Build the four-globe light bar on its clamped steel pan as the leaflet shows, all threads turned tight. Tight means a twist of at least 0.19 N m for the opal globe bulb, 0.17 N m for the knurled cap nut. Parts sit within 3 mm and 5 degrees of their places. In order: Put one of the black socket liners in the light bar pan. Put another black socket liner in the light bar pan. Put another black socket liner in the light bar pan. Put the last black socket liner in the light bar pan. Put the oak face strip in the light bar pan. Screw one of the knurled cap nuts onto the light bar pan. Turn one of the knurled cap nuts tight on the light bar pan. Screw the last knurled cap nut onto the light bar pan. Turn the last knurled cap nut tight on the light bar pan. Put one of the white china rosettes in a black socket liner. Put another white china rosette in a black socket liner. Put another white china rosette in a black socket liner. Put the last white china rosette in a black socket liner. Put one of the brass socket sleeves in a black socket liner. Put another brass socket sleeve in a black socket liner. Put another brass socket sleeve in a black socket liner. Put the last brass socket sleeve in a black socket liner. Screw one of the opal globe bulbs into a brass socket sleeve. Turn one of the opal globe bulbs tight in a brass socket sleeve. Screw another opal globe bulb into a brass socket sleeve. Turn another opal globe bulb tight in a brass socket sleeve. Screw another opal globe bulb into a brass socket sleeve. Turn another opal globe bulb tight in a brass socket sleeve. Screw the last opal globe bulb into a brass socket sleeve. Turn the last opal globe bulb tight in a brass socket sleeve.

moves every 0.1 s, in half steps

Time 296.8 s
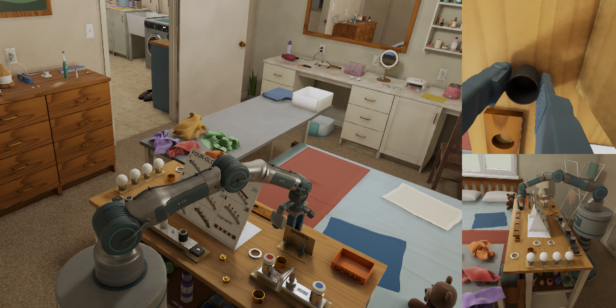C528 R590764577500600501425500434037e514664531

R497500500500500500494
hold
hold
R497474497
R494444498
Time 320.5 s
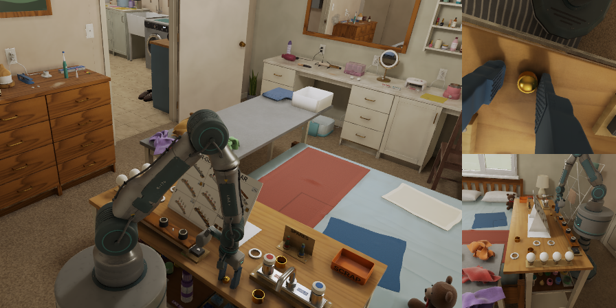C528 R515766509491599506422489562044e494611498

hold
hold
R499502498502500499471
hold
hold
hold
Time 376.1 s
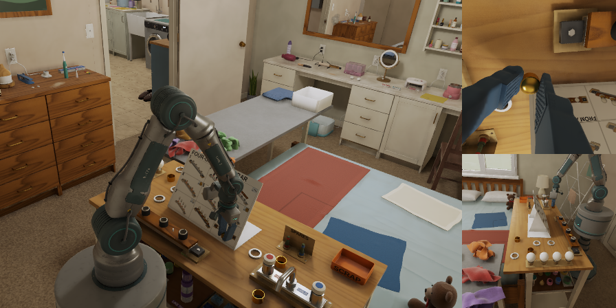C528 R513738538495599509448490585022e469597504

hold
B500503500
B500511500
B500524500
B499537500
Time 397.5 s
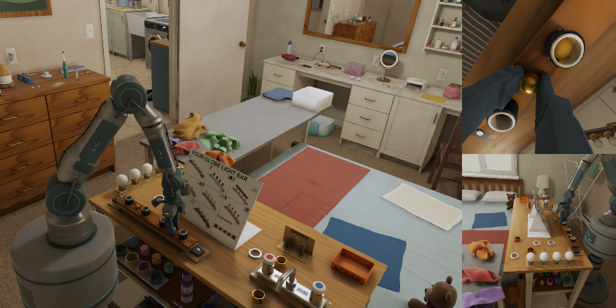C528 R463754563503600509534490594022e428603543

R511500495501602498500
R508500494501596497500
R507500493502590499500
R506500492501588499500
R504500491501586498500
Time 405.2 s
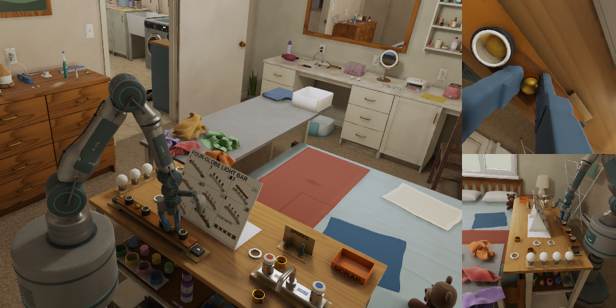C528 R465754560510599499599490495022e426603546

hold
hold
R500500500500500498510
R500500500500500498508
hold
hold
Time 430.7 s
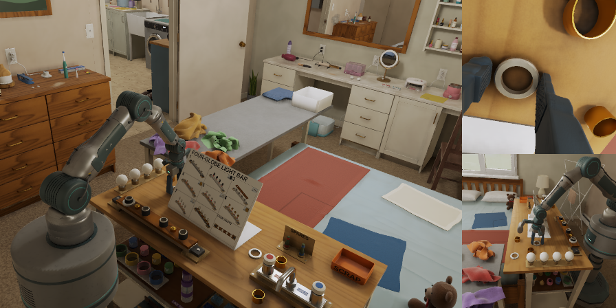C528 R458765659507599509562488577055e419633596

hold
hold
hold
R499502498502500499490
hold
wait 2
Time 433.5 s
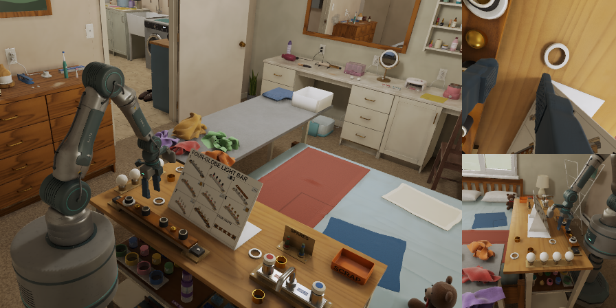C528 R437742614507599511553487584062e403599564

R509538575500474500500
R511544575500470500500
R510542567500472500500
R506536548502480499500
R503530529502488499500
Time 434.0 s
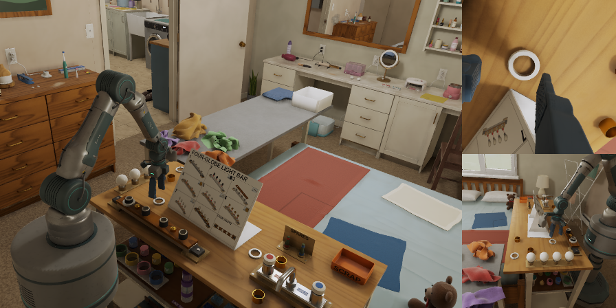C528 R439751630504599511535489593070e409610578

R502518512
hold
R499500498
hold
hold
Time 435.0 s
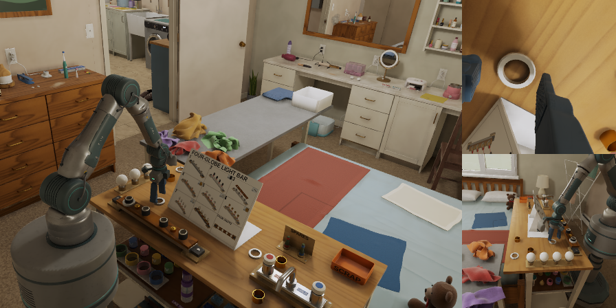C528 R439759633504599511532488594070e411615583

R499532498
R499526496
R499518496
R499512496
R499508496
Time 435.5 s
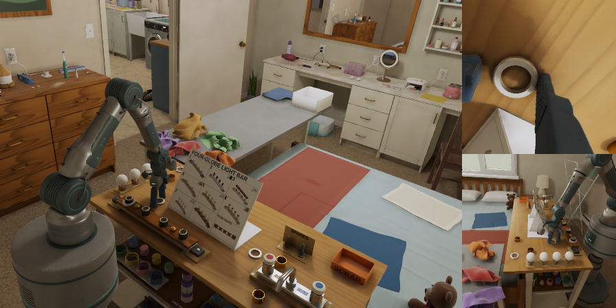C528 R439765632504599511532488594070e413618586

hold
hold
hold
R500500500500500500478
hold
hold
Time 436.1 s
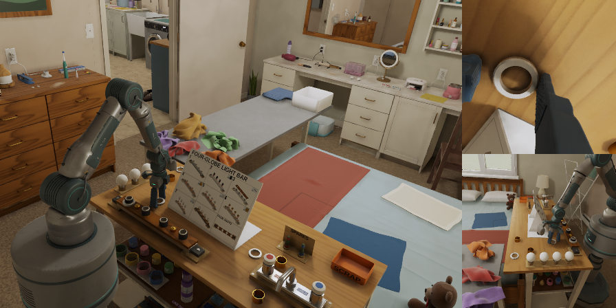C528 R439766632504599511532488594070e413618586

hold
R500502500
hold
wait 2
R498482494502496499490
R497462491502490499500
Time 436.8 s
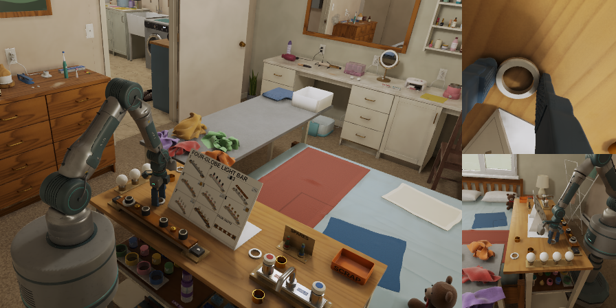C528 R439765632504599511531488594054e413618585

R494454481500472500500
R489464470498452501500
R486472458500432500500
R485472450500418500500
R484470444500412500500
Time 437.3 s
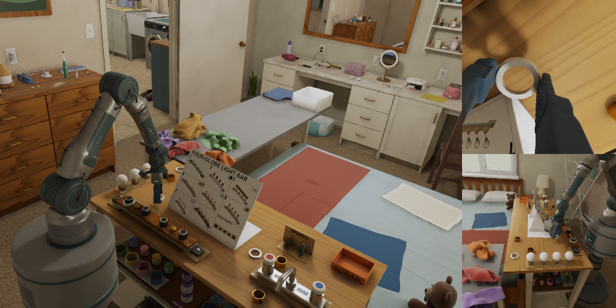C528 R437755624499599513486487598054e411609576

R484470443498410500500
R482470444498410499500
R483470445497410501500
R483470444497410500500
R484472442497410500500
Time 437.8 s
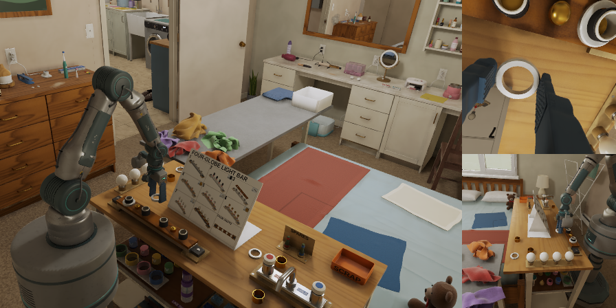C528 R432747611491599508421488559054e409602566

R484472442500410500500
R484474443500410500500
R483476442498410501500
R482480440498410498500
R484480438498410498500
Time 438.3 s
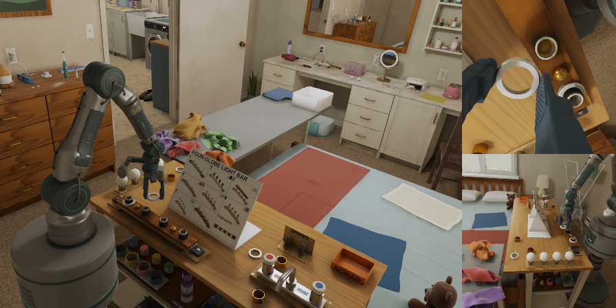C528 R428740596488599499402488485054e404596557

R485482439498412500500
R485484443498420499500
R486490448498428499500
R488500460498446499500
R493510472497462500500
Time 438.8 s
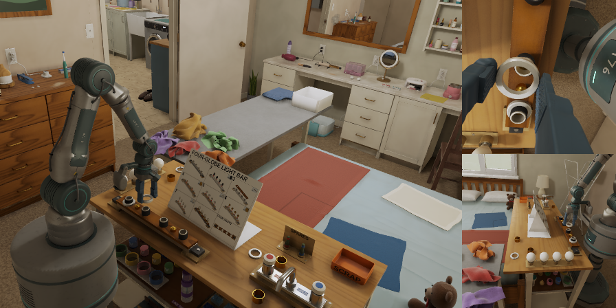C528 R425737583492599492432489428054e398592550

R496510487499480501500
hold
R499500498
hold
hold
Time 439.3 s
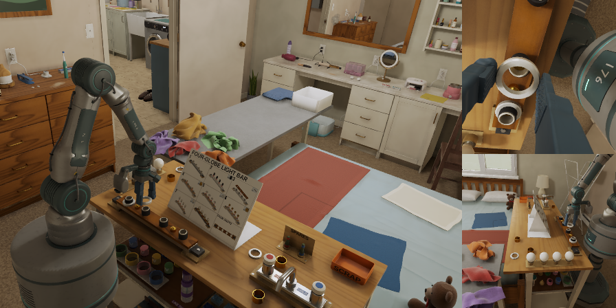C528 R425738581492599490438487422054e399593550

R500514500
R500528500
R500534500
R499532498
R499526498500500497500
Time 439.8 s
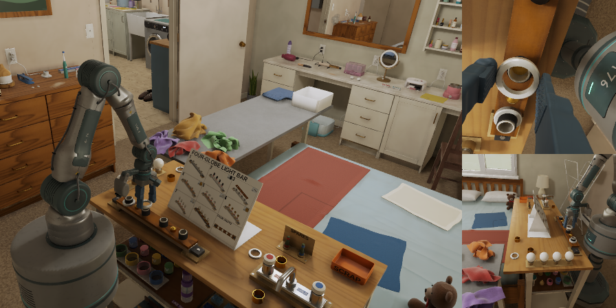C528 R425743582492599490438487422054e402595554

R499520498
R499516498
R499514498
R499516498
R499516498
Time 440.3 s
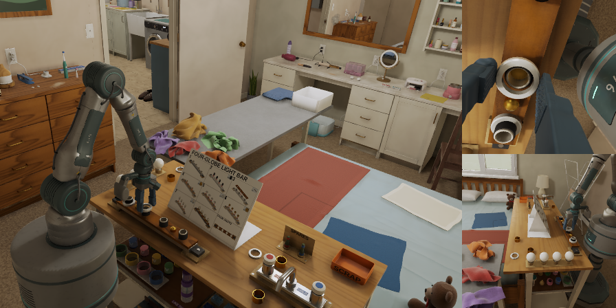C528 R425747582493599490438488422054e405597558

R500518497
R500520497
R499520498
R499520498
R499518498
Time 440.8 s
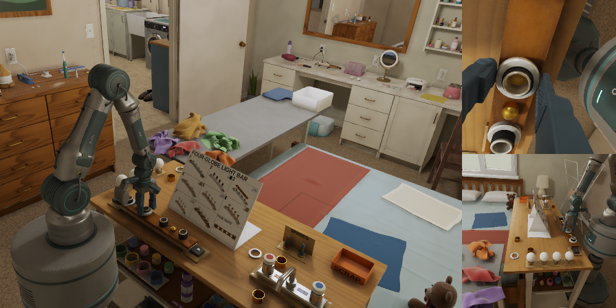C528 R425752581493599490438488422054e408600562

R499514498
R500508500
R500506500
hold
hold
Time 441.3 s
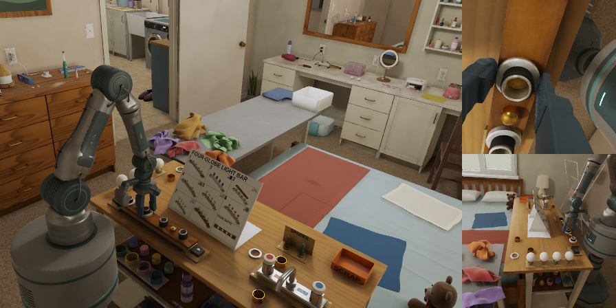C528 R425754582493599490438488422054e409601563

R499502498500500500510
hold
hold
hold
hold
hold
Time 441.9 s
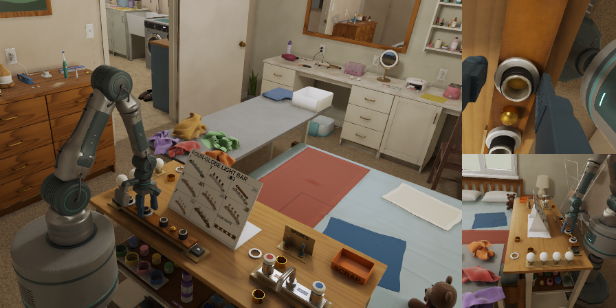C528 R425754581493599490438488422064e409601563

R498490497
R495468494
R498450491500502500506
R505446491500504500500
R529456485500508500500
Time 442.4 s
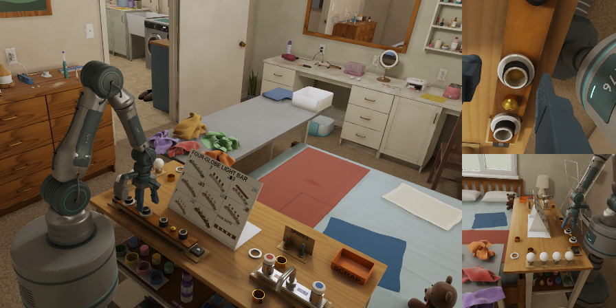C528 R425746580493599491437488423070e404596556

R557470472500514500500
R588484458500522500500
R609492449500530500500
R621496441500532500500
R627496440500534500500
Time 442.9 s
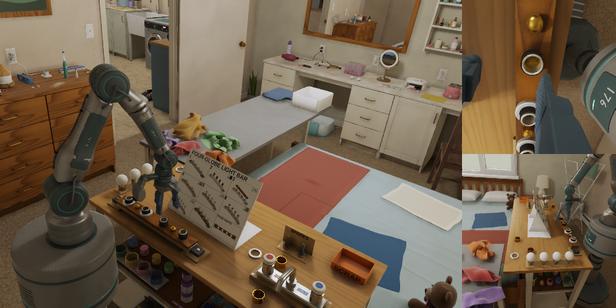C528 R447741570490599493423488437070e412596547

R629498441498534499500
R630502441497534498500
R628504442497534498500
R629506442499534497500
R628508442499534497500
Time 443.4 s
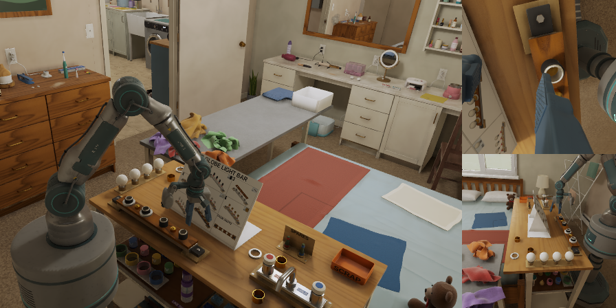C528 R483740554488599496407487465070e430603539

R630512443499532497500
R630516448499528497500
R631520450499520498500
R631522457499504498500
R635526468500486498500
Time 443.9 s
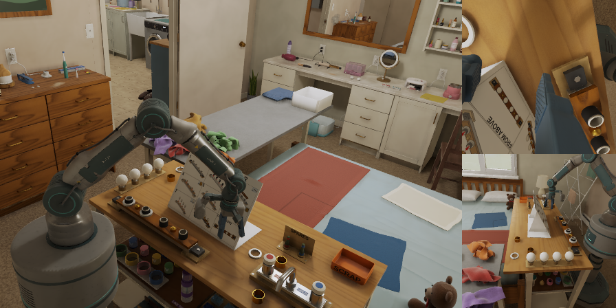C528 R512744542487599498403487480070e449618533

R628530481500470498500
R618534489499458496500
R593534497499456496500
R566534500499464497500
R537528502499478497500
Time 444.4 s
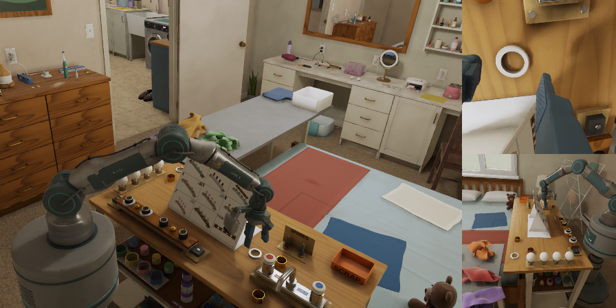C528 R540752539488599494414487450070e465639533

R515514502
R502504501
R499500502
hold
hold
hold
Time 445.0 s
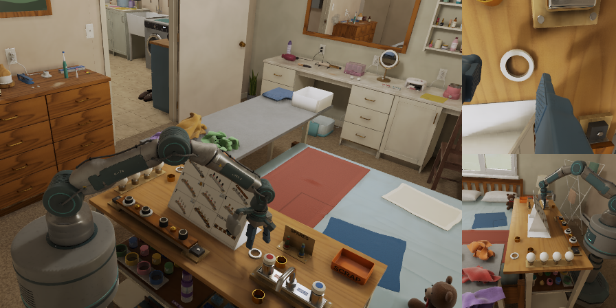C528 R541753539490599494415488449070e466642533

hold
R497498501
hold
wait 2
R497516498
R497530498
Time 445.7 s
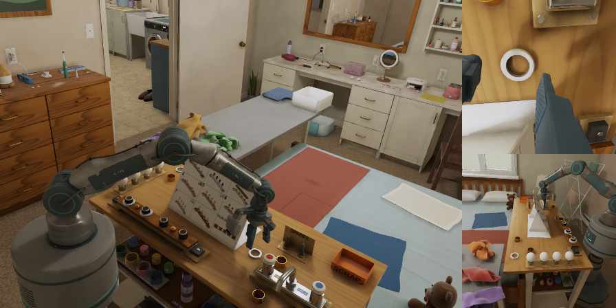C528 R541754539490599494415488449070e466642533

R498540496
R499536497
R498534499
R497530501
R497526501
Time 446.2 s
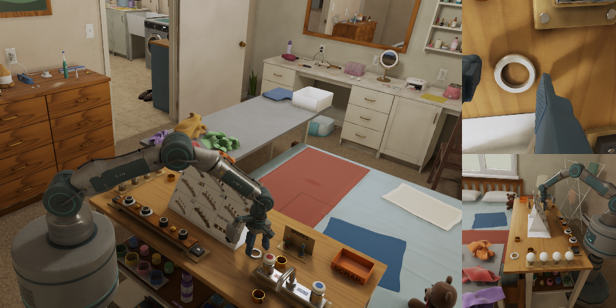C528 R541763539490599494415488449070e468647534

R498518499
R500512500
R500508500
R499504502
hold
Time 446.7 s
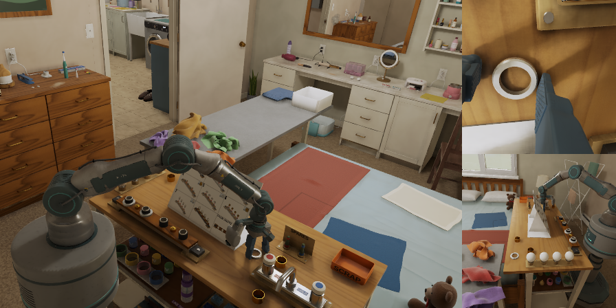C528 R541766539490599494415488449070e469649534

R497500501500498500478
hold
hold
hold
hold
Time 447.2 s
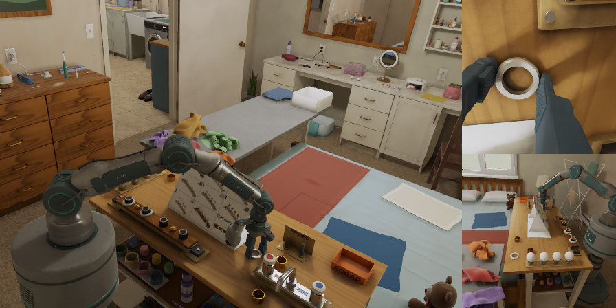C528 R541766539490599494415488448054e469649534

hold
hold
R497500498500500500490
hold
hold
R497500501
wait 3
R496480500500502500500
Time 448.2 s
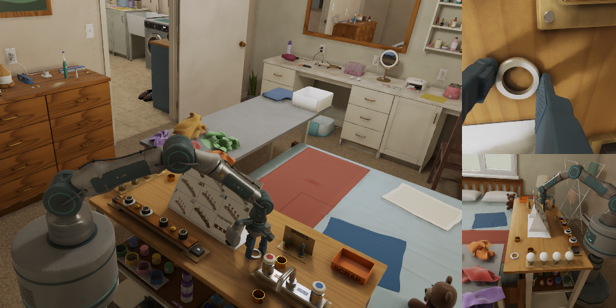C528 R541766539490599494415488448054e469649534

R489460495500504500500
R466448486500508500500
R441450478500512500500
R411450478500510500500
R388450484
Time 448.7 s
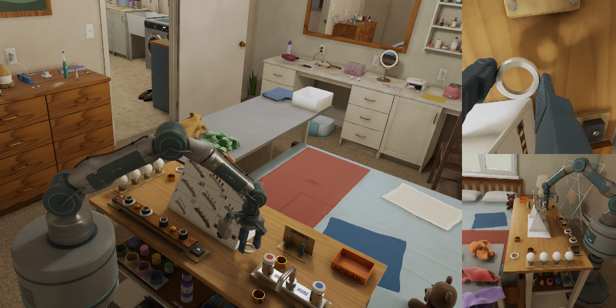C528 R531754536490599494412489454054e461634531

R374454499499494502500
R372458512499484502500
R370462521499474502500
R369466526501470503500
R370468527501468503500
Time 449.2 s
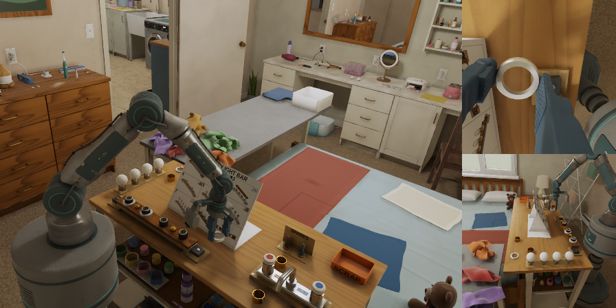C528 R499744539491599493420489442054e441610533

R374468527500468503500
R383470526499470502500
R396474521499474501500
R421488516500480503500
R446500512501486501500
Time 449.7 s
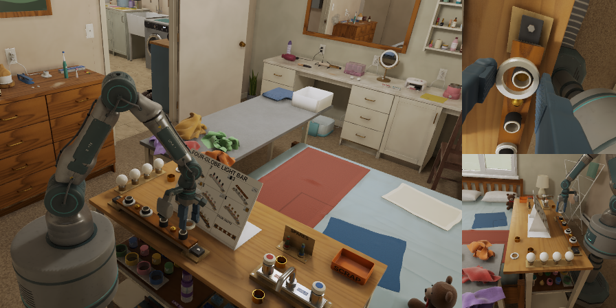C528 R472737545493599490435488425054e422598535

R474506506501492502500
hold
hold
hold
hold
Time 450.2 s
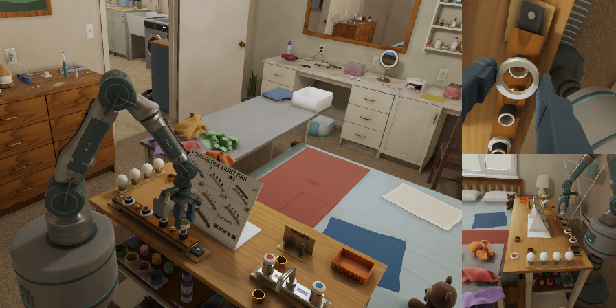C528 R469738545492599491438488422054e421597535

R497514500
R496526501
R497534502
R498532501
R497526500
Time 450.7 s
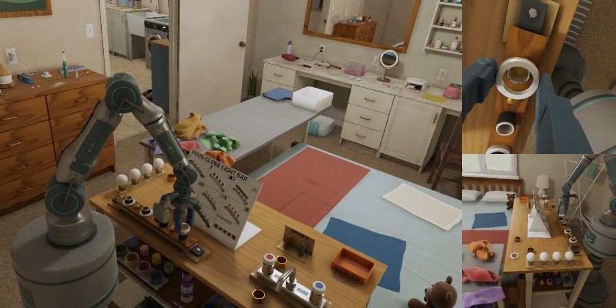C528 R469744546492599491438488422054e425600537

R497520500
R497514500
R498514501
R497514500
R497516500
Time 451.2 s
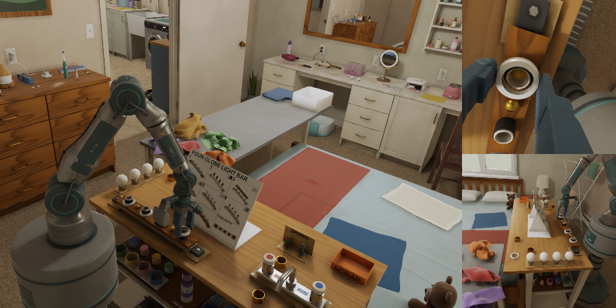C528 R469748546492599491438488422054e428602538

R499518498
R499520498
R499520498
R497520500
R498516501
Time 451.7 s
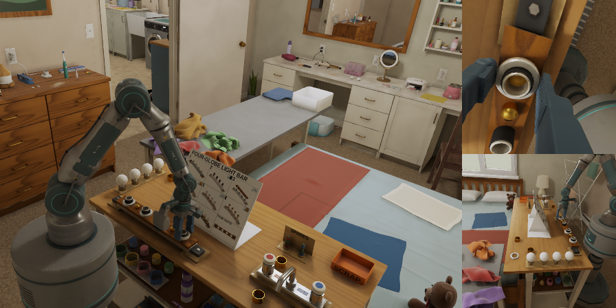C528 R469753546492599491438488422054e432604539

R498512501
R497508500
hold
hold
hold
R500502500500500500510
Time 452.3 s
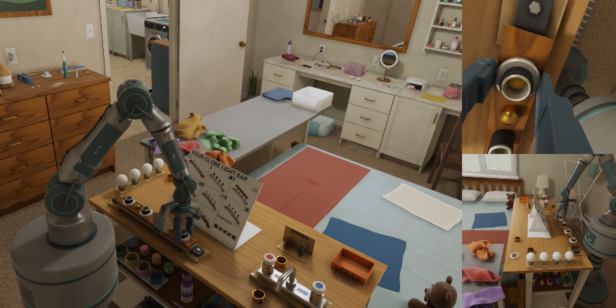C528 R469754546492599491438488422054e433605539

hold
R497502500
hold
R496490498
R495470497
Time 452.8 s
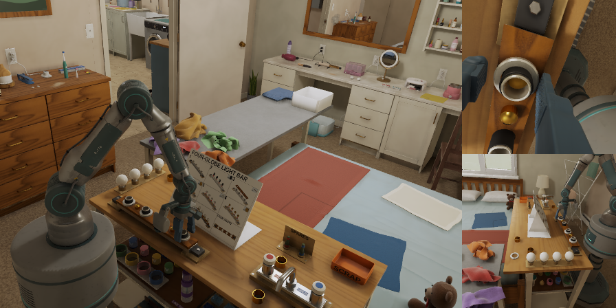C528 R469754546492599491438488422064e433605539

R493452498
R490448503
R485454522500498500506
R473466547500494500500
R460476575500490500500
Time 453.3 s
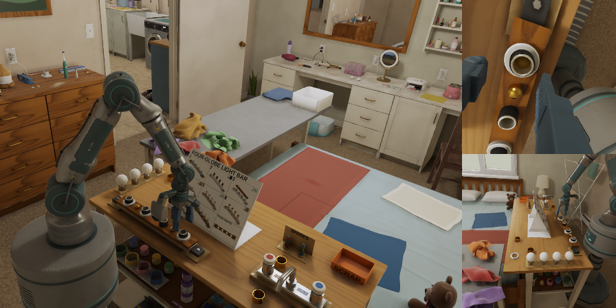C528 R466742550493599491440488421064e422599538

R448482597501486502500
R441484610502482503500
R438488614502480503500
R437490617502480503500
R438492618502480503500
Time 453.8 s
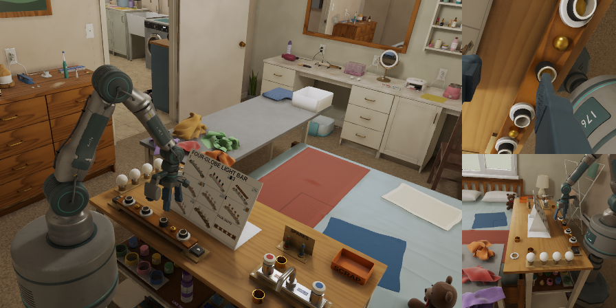C528 R454738574493599489451487414070e413597550

R441494621505484504500
R445496622504490504500
R452500624504500505500
R458504626504512505500
R468508629505526506500
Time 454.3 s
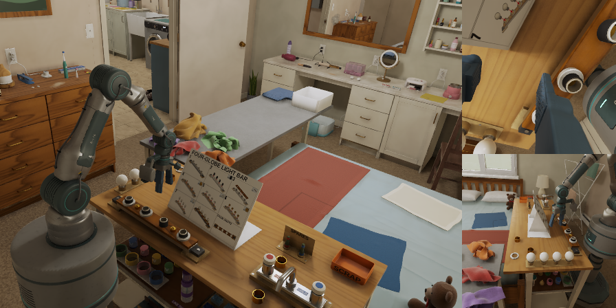C528 R440737607491599490457487411070e408601564

R476510629505538506500
R485512630505546504500
R490514631505552504500
R498516631505554504500
R503520629506556503500
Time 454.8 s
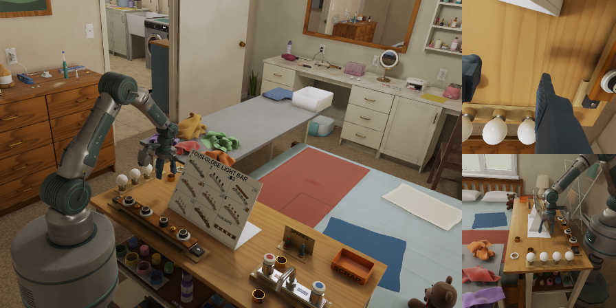C528 R436739640485599497426487434070e410612581

R508522630506554502500
R512522630508552503500
R517522629508550502500
R519524627506550501500
R520524627506550500500
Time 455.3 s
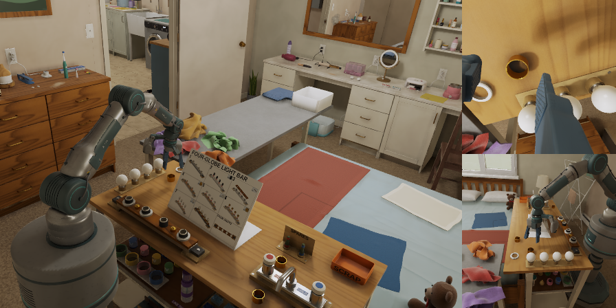C528 R439744673485599507405487472070e413630596

R521526629506548500500
R521526622506544499500
R522526611504540498500
R517524589504534498500
R514526564504524500500
